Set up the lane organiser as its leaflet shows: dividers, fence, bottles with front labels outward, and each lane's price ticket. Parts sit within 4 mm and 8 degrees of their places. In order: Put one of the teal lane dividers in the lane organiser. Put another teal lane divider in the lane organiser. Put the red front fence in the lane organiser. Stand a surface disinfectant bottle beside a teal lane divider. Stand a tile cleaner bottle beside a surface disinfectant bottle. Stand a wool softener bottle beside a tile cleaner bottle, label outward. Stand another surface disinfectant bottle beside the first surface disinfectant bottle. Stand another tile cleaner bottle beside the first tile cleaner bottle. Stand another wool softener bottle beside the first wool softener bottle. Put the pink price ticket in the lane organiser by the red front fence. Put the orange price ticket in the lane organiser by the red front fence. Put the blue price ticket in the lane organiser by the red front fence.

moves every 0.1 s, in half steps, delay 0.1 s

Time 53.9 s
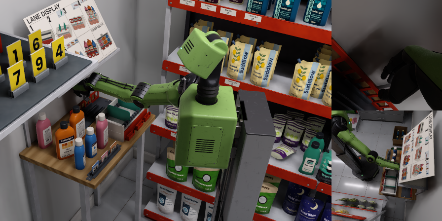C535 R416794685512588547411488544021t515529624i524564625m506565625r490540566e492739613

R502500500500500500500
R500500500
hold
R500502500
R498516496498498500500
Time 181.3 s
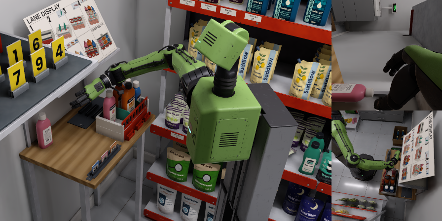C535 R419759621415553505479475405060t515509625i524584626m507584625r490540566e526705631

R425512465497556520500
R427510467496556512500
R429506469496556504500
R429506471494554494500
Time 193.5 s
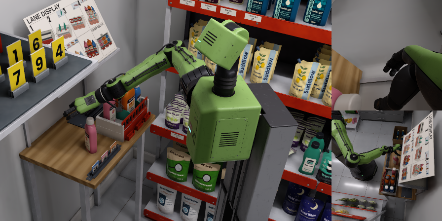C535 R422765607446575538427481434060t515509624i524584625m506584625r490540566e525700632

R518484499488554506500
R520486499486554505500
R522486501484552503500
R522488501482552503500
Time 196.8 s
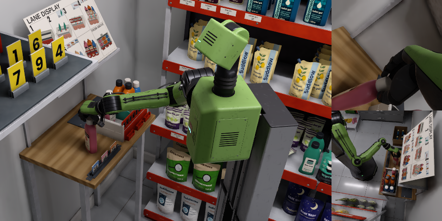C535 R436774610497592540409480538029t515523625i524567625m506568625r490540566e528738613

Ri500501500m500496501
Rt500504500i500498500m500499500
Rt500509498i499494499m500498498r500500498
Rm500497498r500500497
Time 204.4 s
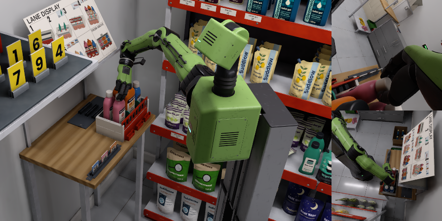C535 R465762642466591477518482403025t515524624i524564626m506565626r490543556e513684630

R500502500500500500500t500504499i499497499m500498499
Rt500499500i500501500m500501500
Rt500498500i500502500m500502500
Rt500498500i500504500m500504500
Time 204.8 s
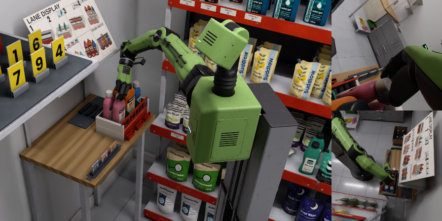C535 R465762642466591477517482403027t515523624i524564626m506565625r490543556e513684630

Rt500497500i500505500m500505500
Rt500494500i500510500m500508500r500498504
Rt500494500i500507500r500499505
Rt500497500r500499505
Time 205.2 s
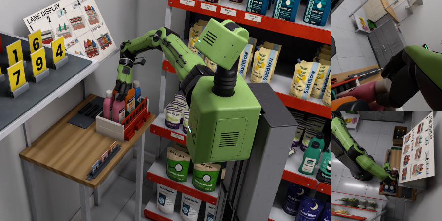C535 R465762642466591477517482403038t515518624i524571626m506571625r490542557e513684630

Rt500502500r500499505
R500498500t500504500r500499505
R500486500498498500500
R500472502494498498500
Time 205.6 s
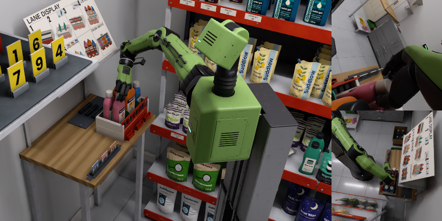C535 R465762642466591477518482403043t515517624i524575626m506575625r490540564e513684630

R500464504494496498500
R502462502494496498500
R502464502494496498500
R502470502494498498500
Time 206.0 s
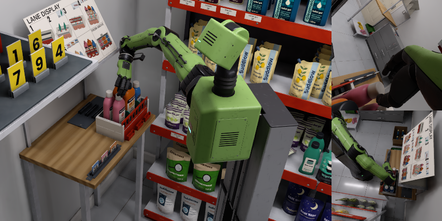C535 R466755642468591473520478404041t515519624i524575626m506575625r490540566e512683630

R500482500
R500494500
hold
hold
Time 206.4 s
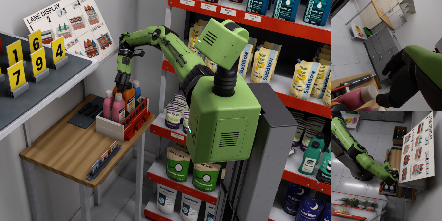C535 R466751643469590470520476405041t515519624i524575626m506575625r490540566e511683630

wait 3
R500500498
hold
hold
R500500500
Rt500507500i498505500m498505500r500499497
Rt498509500
Rt500515498i498504500r500499497
Rt501515497r500499497
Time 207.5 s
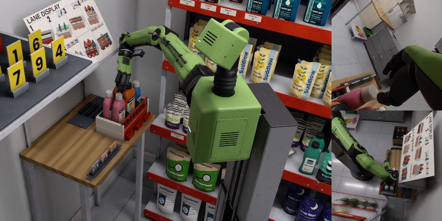C535 R466751643469590470520475405039t514524624i522579626m504579625r490540564e511683630

Rt502514497i499501500r500499497
Rt502512497r500499497
Rt502511497r500499498
Rt502511497
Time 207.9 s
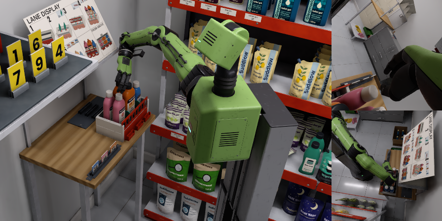C535 R466751643469590470520476405023t516542621i521580626m504580625r490538560e511683630

Rt502510497
Rt502509497
Rt501506498
hold
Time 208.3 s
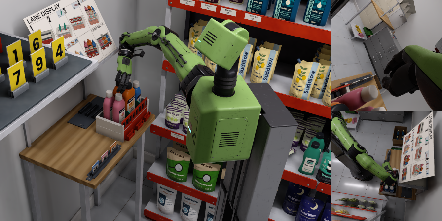C535 R466751643469590470520475405010t519555617i521580626m504580625r490538559e511683630

hold
R509512482490500508500
R519528463477500513500
R530544443469502521500
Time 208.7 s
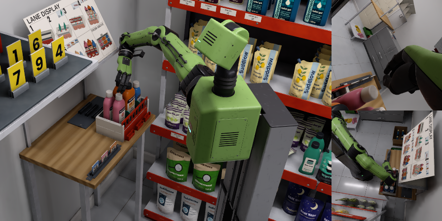C535 R466751642469590470520475405007t519558616i521580626m504580625r490538559e513683630

R533552433465506525500
R529560425463512527500
R521562421465516527500
R509560418471518523500
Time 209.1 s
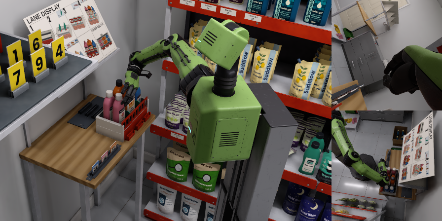C535 R472762627452572450523455413007t519558616i521580626m504580625r490538559e526694633

R499558418477520519500
R487554415481522513500
R479550411484524509500
R471546411486526505500
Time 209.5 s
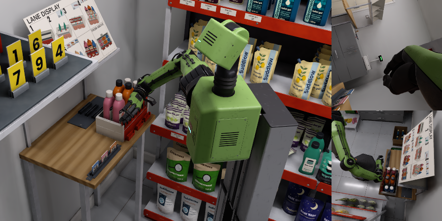C535 R471774610436555447518443420007t519558616i521580626m504580625r490538559e538710631

R467542411488526502500
R465536415490526498500
R467532423492526496500
R474524439494522494500
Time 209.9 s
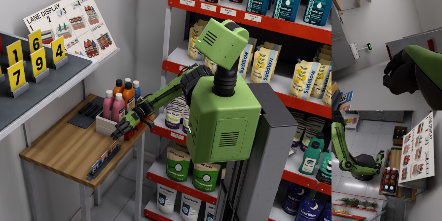C535 R464782591425549455504436423007t519558616i521580626m504580625r490538559e547723625

R482516457494516494500
R491510480496508496500
R496504494
hold
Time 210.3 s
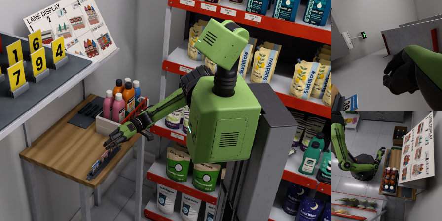C535 R460786582422549463493433426007t519558616i521580626m504580625r490538559e551730620

hold
hold
hold
B500500497
B500500486
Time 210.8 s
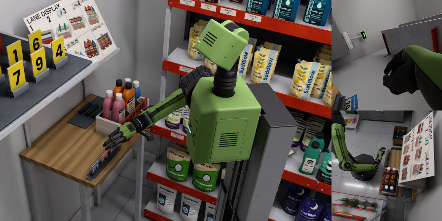C535 R459786582422550462493433426007t519558616i521580626m504580625r490538559e551730620

B500500469
B500500453
R504500502 B500500441
B500500433
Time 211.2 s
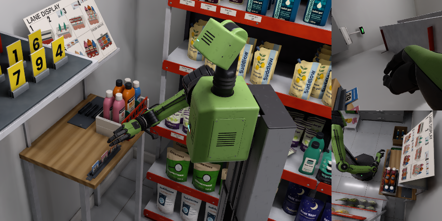C535 R465786590419550469487433427007t519558616i521580626m504580625r490538559e559730621

R502500500500502500500 B500500428
R500500500 B500500427
B500500430
B500500438
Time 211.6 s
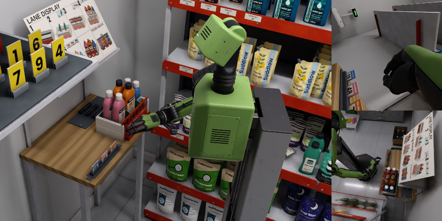C535 R484786609414550486472433432007t519558616i521580626m504580625r490538559e582730620

B500500449
R498500498 B500500463
B500500478
R496500498
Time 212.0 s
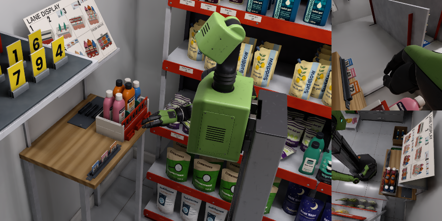C535 R500786620413550500462433437007t519558616i521580626m504580625r490538559e598730616

R496498498
hold
hold
hold
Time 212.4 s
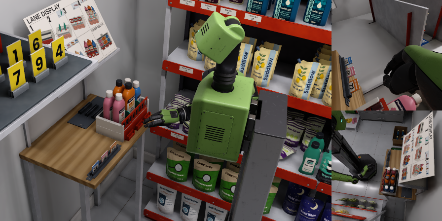C535 R501786621413550501461433437007t519558616i521580626m504580625r490538559e600730616

R481504485496508498500
R459510470490518496500
R440514454484528493500
R430516445480536489500
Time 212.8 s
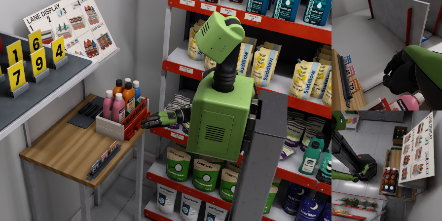C535 R498786619414551503458432440007t519558616i521580626m504580625r490538559e600733613

R424516443476540487500
R426514443471542485500
R430510445467542483500
R432508449467540481500
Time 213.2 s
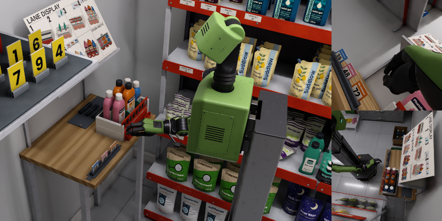C535 R482791608422560518437428469007t519558616i521580626m504580625r490538559e598747597

R436508452465536479500
R438510452463534477500
R440516454463530475500
R444522458467524475500
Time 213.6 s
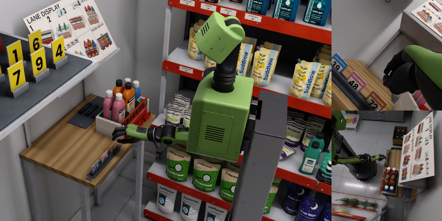C535 R470793599436574521425434502007t519558616i521580626m504580625r490538559e588760577

R457530468475516479500
R473534481485508485500
R486524491492504492500
hold
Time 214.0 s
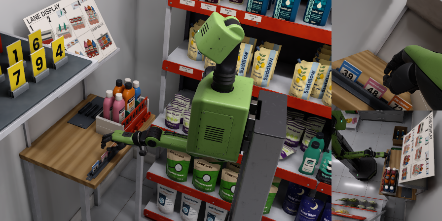C535 R460798591451587512417450527007t519558616i521580626m504580625r490538559e575766565

R500500498
hold
hold
hold
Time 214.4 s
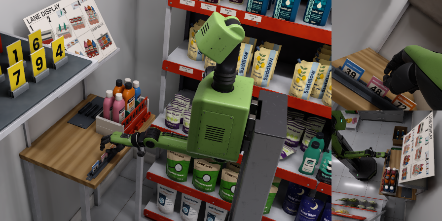C535 R459801590454588511417453528007t519558616i521580626m504580625r490538559e574766564

R502500502
hold
hold
hold
R496516502
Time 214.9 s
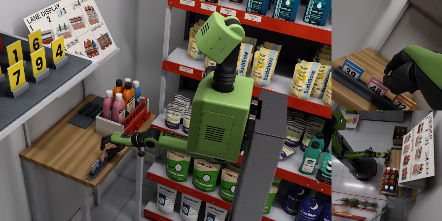C535 R459801590454588511417453528007t519558616i521580626m504580625r490538559e574766565

R494530504
R492536504
R494532502
R496520502
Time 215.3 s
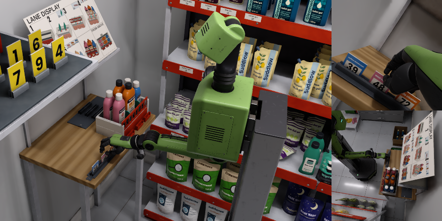C535 R458806591454588511417453528007t519558616i521580626m504580625r490538559e572766565

R500508500
hold
hold
Ri500494500m500495500
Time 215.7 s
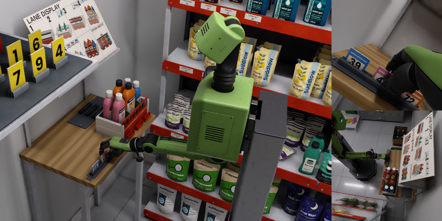C535 R458808591454588511417453528007t519558616i521580626m504580625r490538559e571767564

Ri501497501m500496501
Ri502497501m500496501
Ri501497501m500495500
Rm500494500
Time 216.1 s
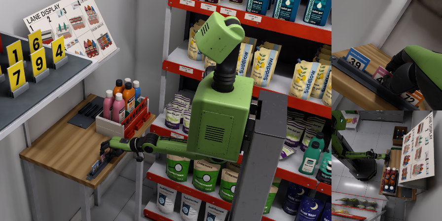C535 R458808591454588511417453528004t519558616i522577626m504576626r490538559e571767564

Ri500497500m500494499
Ri500497501
Ri500497501
Ri500496500
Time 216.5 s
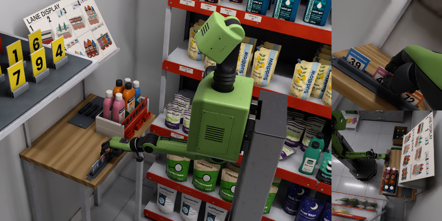C535 R458808591454588511417453528000t519558616i522573627m504569625r490538559e571767564

Rt500501499i499494499m500499500
Ri499494499
hold
R500498500
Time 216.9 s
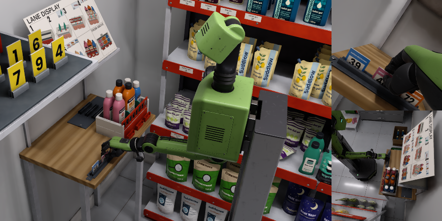C535 R458808591453588511417452528000t519557616i522570627m504569625r490538559e571767564

R500480500t500503499
R498460502
R496444504498502506500
R498440510494504510500
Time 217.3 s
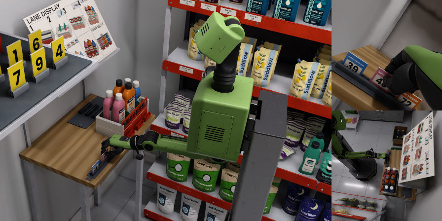C535 R458804591454588511417453528000t519557617i522569627m504569625r490538559e572766565

R507442530489506516500
R518448551487506520500
R535458571489502520500
R551468584491496514500
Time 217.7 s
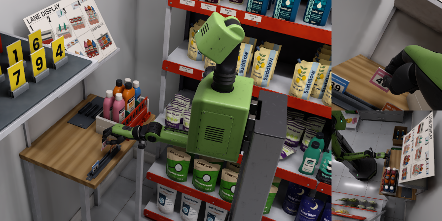C535 R459792597445583507423447535000t519557617i522569627m504569626r490538559e577764574

R569482581496490504500
R577494571500484496500
R575508569509480486500
R569520573513482480500
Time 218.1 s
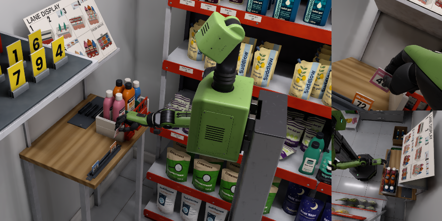C535 R473788613442581500423445531000t519557617i522569627m504569626r490538559e591749600

R553534576513492480500
R537542577509502486500
R518540563504510494500
R504534544502512498500
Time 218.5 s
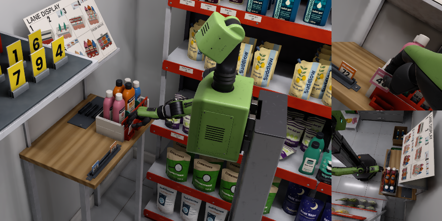C535 R485794629452588502415453522000t519557617i522569627m504569626r490538559e595734615

R499520522
R498508506
R498502500500502500500
hold
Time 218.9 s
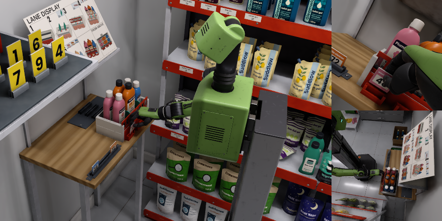C535 R485799635453588505416453526000t519557617i522569627m504569626r490538559e594737613

hold
R496500500500502500500
R494504502502506498500
R492508502502506498500
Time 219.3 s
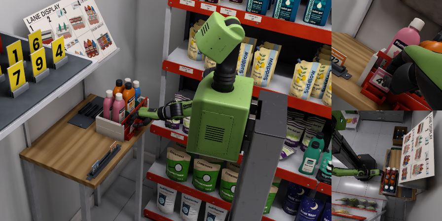C535 R485799635453588506416453527000t519557617i522569627m504569626r490538559e593738613

R494508502500506498500
R496506502
R498502500500502500500
hold
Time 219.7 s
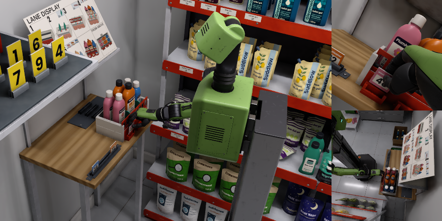C535 R484800635454588508417454530000t519557617i522569627m504569626r490538559e592740611

hold
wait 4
R498502498
R498504498
R500506498t501501499
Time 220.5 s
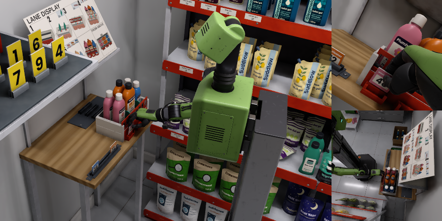C535 R484801635454588508417454531000t519557617i522569627m504569626r490538559e592741610

R500508500t501502498
R500512500502502500500
R500512500t501503498m500499499
Rt501504499
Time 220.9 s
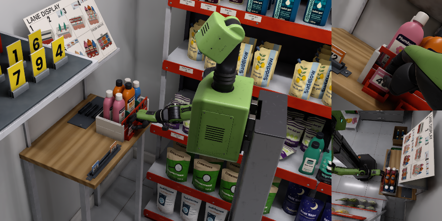C535 R484802635454588509417453531000t519556617i522569627m504569626r490538559e591742609

Rt501505499m500500499
hold
hold
R502504500t500501499m500500501
